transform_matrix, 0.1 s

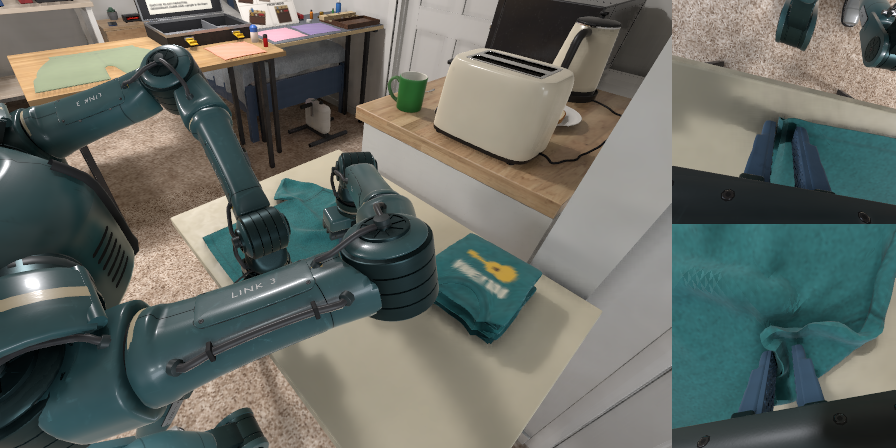R 516 -116 17, 1 0 -100, 95 -32 1, 18. L 304 -147 15, 0 0 -100, 0 100 0, 18. Base. Camera 145 -469 553, 50 55 -67, 75 -66 3
right matrix: 0.316 0.949 0.008 0.516 0.949 -0.316 -0.002 -0.116 0.000 0.008 -1.000 0.017; gripper: 0.018
left matrix: -1.000 0.003 0.002 0.304 0.003 1.000 0.002 -0.147 -0.002 0.002 -1.000 0.015; gripper: 0.018
base: 0.000 0.000 0.000

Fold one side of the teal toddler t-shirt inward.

right matrix: 0.316 0.949 0.007 0.516 0.949 -0.316 -0.002 -0.117 0.001 0.007 -1.000 0.016; gripper: 0.012
left matrix: -1.000 0.003 0.002 0.304 0.003 1.000 0.000 -0.144 -0.002 0.000 -1.000 0.014; gripper: 0.013
